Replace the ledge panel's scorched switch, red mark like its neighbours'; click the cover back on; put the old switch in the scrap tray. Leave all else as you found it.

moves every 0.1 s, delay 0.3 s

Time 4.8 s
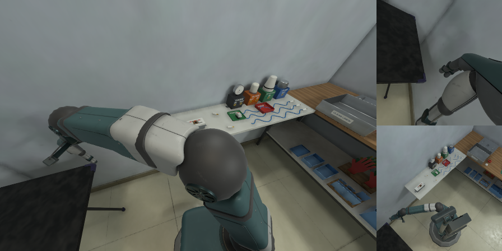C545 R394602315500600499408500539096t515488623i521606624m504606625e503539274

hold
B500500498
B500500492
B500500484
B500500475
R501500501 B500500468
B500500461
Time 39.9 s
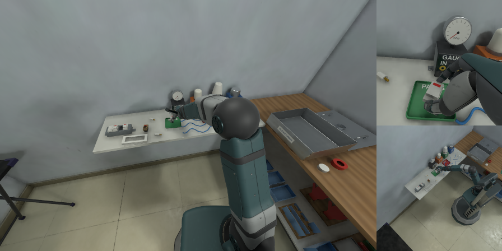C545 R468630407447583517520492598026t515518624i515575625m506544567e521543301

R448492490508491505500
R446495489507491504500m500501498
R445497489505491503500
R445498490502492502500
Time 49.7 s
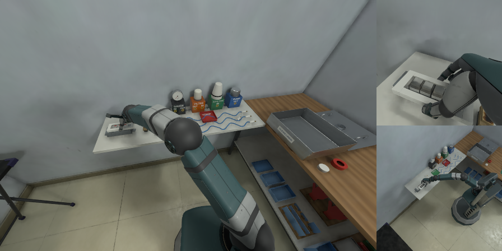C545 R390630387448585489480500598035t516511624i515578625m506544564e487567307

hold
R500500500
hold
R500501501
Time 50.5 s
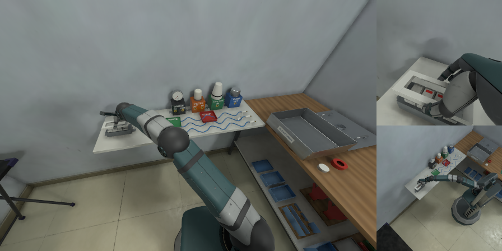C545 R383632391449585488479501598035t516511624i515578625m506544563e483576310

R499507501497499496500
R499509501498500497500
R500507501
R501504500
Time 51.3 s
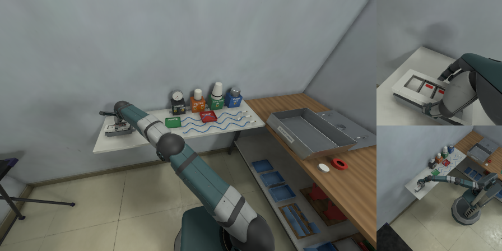C545 R383638392457588482478509597035t516511624i515578625m506544563e480586313

R503503499506500506500
R502503500504500505500t500524496m500501499
hold
R500500500501500501500
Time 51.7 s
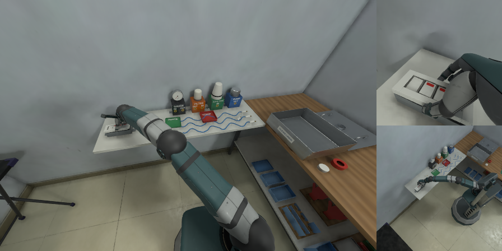C545 R383639391451586487478502598035t516511624i515578625m506544563e481581312

hold
hold
R500501500t502529494i504472493m500500501
R501503500t503543487i506459485
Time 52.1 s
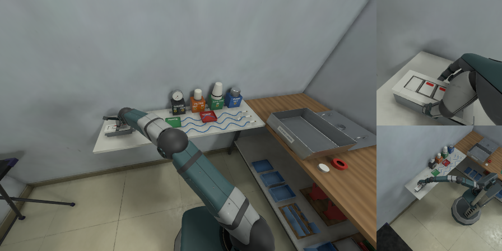C545 R383639391448585490478499598035t515511624i515578625m506545562e483578311

R501504500t504548485i506455482
R500504501t504548484i507453481
R500506501
R500508501t504548483
R500511501
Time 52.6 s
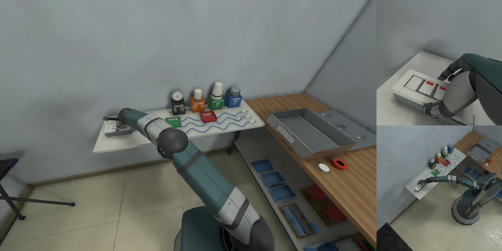C545 R383640391448585490478499598034t515512624i515578625m506545563e482578311

R500514501
R500517501
R500519501
hold
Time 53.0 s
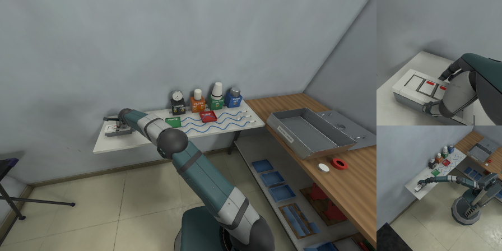C545 R382640391448585490478498598034t516513624i514578625m506545563e482578311

R499518501
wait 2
R499510502
R499502502
R499499502
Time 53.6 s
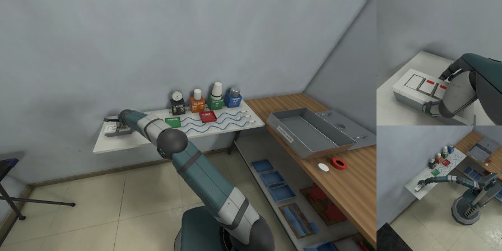C545 R382641391447584490478497598033t517513624i514579625m506545563e481578311

R500497501
R500497501
hold
R501497502
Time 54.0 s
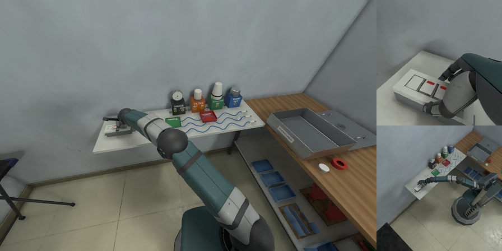C545 R383640391448585489478499598034t515513624i513579625m506545563e482577311

hold
Rt504537491i506463489
R500498501t501513499i502487499
Rt500499500i500501500
Rt500498500i500504500
Rt500497499i500506500
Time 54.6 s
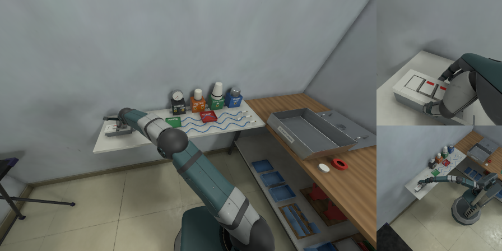C545 R383640391448585490478499598035t515511624i513578625m506545563e483578311

Rt501486499i501517500m500499505
Ri501511500m500498507
Rt500494500i501505500m500499507
R500498499t500502501i501499500m500500506
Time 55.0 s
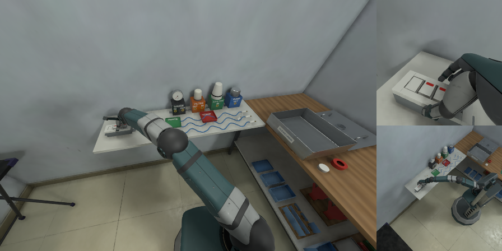C545 R383639391448585490478499598042t515507624i513584625m506545563e483578311

R500490499
R502481499m500500503
R511476500500502501500
R523477500499504503500t500501500
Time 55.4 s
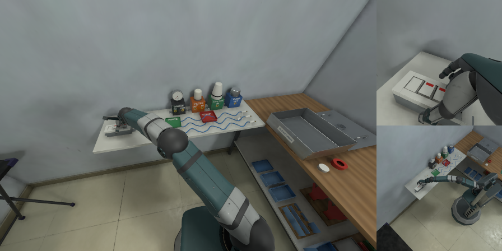C545 R383638391448585490478499598053t515500624i515592625m506543573e483577310

R537485500499507505500
R547495499499509506500
R552500499499509506500
R552501499499509506500
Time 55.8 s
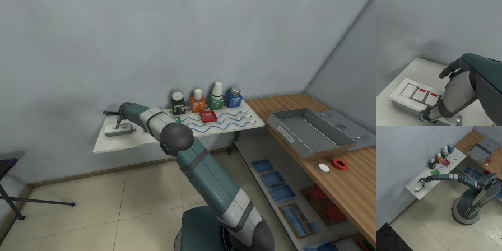C545 R392629391444583492484498599052t515501625i515592625m506543574e489565307

R553501500499510506500
R552501500499510506500
R550502500499510505500
R544503500500509505500
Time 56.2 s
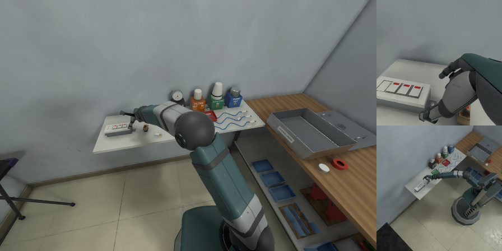C545 R413629391436577501499498600051t515501625i515592625m506543574e501552302

R530507501500506503500
R516511501500503501500
R507510501
hold
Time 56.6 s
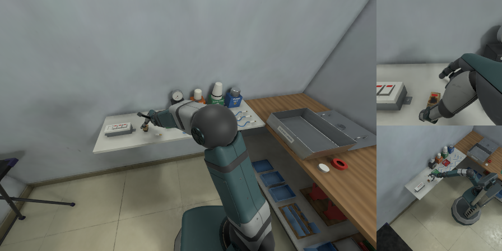C545 R430630391431572509511499599051t515501625i515592625m506543574e509546299

hold
hold
R494506503t500504500i500496500
R489512506499500501500
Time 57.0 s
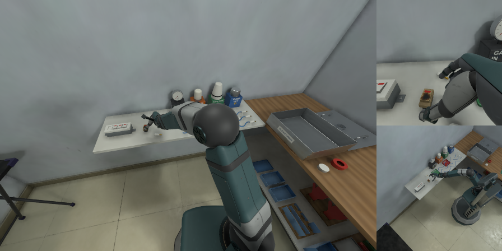C545 R432632391431572509512499599051t515501625i515592625m506543574e510546299

R486516508i500496500
R486516507500499501500t500503500i500496500
R490516505t500503500i500496500
R494515504t500503500i500495500
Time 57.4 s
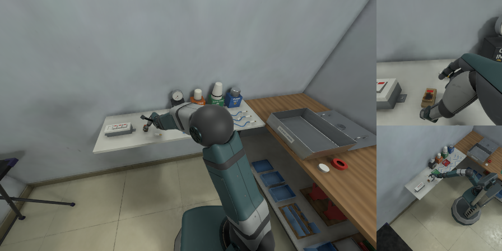C545 R429636393430571508512500599046t515505625i515588625m506543574e507550303

R497513502t500503500i500495500
R499512501t500503500i500495500
R500507500t500503500i500495500
Rt500503500i500495500
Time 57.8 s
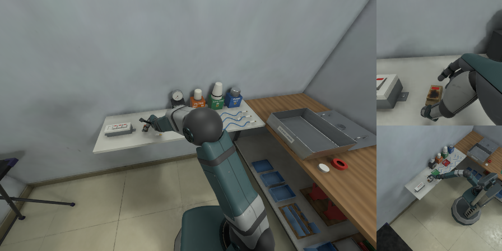C545 R425643395430571508511500599040t515508625i515583625m506543574e503554306

Rt500503500i500495500
Rt500503500i500495500
Rt500504500i500494500
Rt500504500i500494500
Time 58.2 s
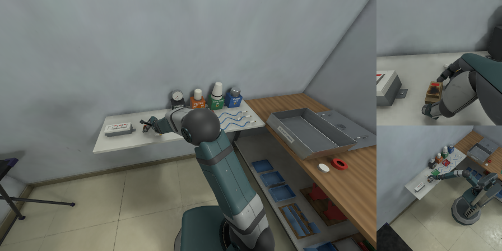C545 R425645395430571508511500599033t515511625i515576626m506543574e503555307

Rt500501500i500498500
Rt501506499i501494499m500500499
R500498500t501511499i501490498m500500497
R500489500501500501500t501514498i502487497
R502477500503500503500m500500497
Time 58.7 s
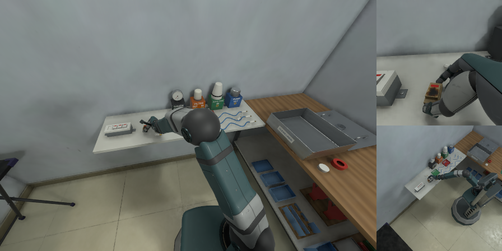C545 R425645395430571508511500599030t515513625i515573626m506543574e503555307

R509467501505501504500t501515498i502486497m500500497
R518464504506503505500i501486497m500500497
R533472509504505503500m500500497
R546483513500507500500
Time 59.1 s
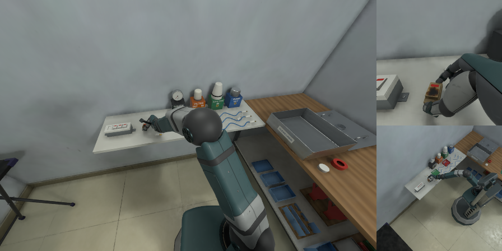C545 R426638395428569510511497599028t515515624i516572625m506543571e505551304

R552488515498509498500m500500497
R553488515497509498500
R553488515497509498500m500500497
R553489515497509498500
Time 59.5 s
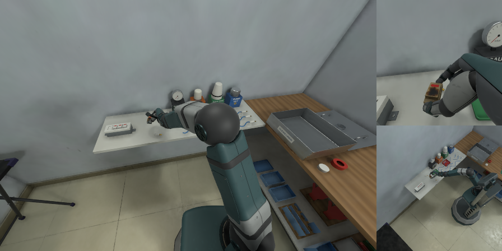C545 R441628400428566519520494598028t515515624i515572625m506543567e514545300

R554490516497510499500
R555492516497510499500m500501499
R556496516498510499500
R556500516499510499500
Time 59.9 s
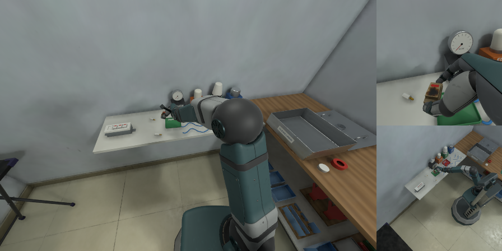C545 R463623406432569526533497594028t515515624i515572625m506543564e522541297

R555504516500510500500
R555507515500510500500
R555511515500510499500
R554513515500510499500
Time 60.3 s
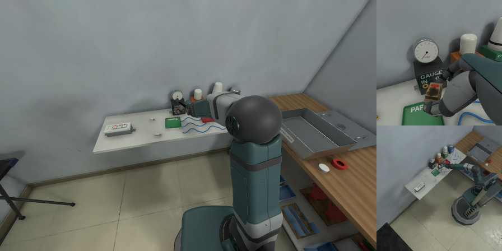C545 R483622412437570532545499589028t515515624i515572625m506544563e527540297

R554514515499510500500
R554513515499510500500
R552513515500509500500
R549512513500508499500
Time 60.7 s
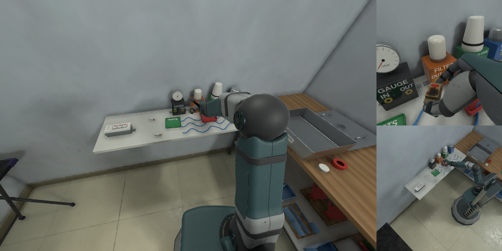C545 R508627419443570542558499581028t515515624i515572625m506544563e534542302

R539509510500506499500
R528506507500505500500
R515504503
R506501501
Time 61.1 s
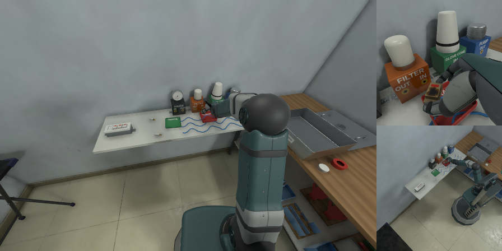C545 R529632425448571548568500573028t515515624i515572625m506544563e539545307

R502499500
hold
R500501500
R497506497
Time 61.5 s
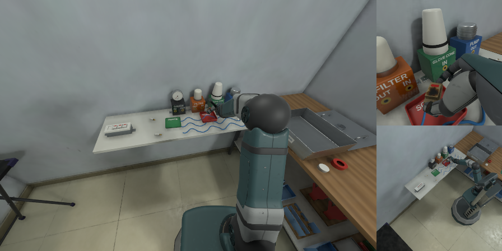C545 R534633427450571550570500571028t515515624i515572625m506544563e540545308

R494513494500499500500
R495519495
R497522498
R499519500
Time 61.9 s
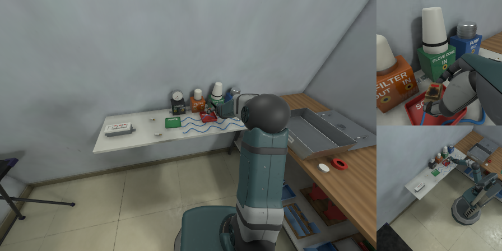C545 R533636426450571549570500571028t515515624i515572625m506544563e540546309

R500513500
R500507500
hold
hold
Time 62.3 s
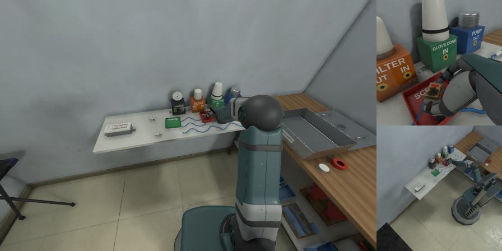C545 R533643425449571549570500572028t515515624i515572625m506544563e540549312

Rt500511499i501489498
Rt500504500i500496500
Rt500499500i500501500
Rt500497500i500503500
Rt500495500i500505500
Rt500493500i500512500m500499505
Rt500497500i500509500m500499507
Rt500501500i500505500m500499507
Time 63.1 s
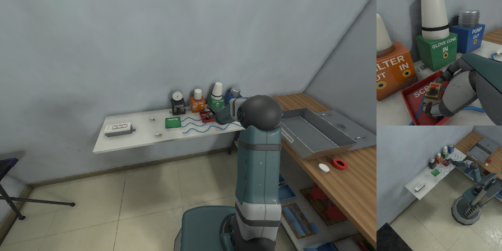C545 R533644425449571549570500572032t515512625i515574626m506544563e540549313

R500498500m500500506
R500490500
R500479499
R500467497m500500501
